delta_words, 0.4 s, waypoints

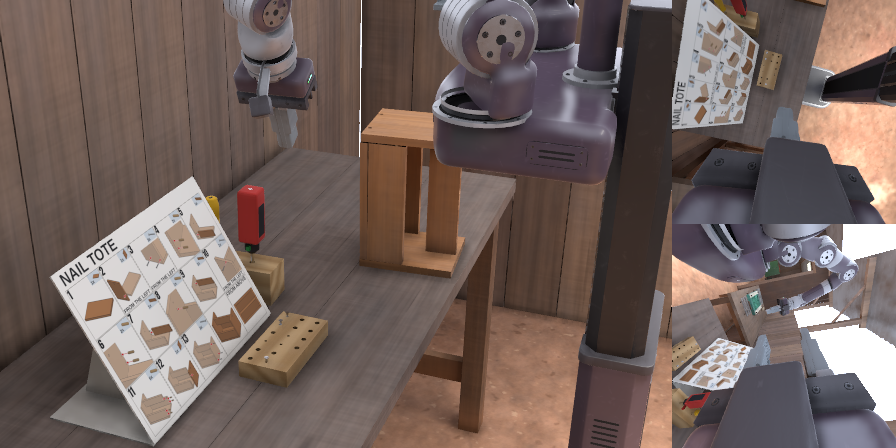R 190 314 1657, -30 1 -95, 0 -100 -1, 45. L -67 426 1208, 12 90 41, 95 1 -30, 0. Base. Camera 1663, 0 42 91, 100 0 0

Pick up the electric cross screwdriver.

R right 2 down 1 away 5 tipaway 0 L right 2 up 1 away 5 tipaway 0 B500499500
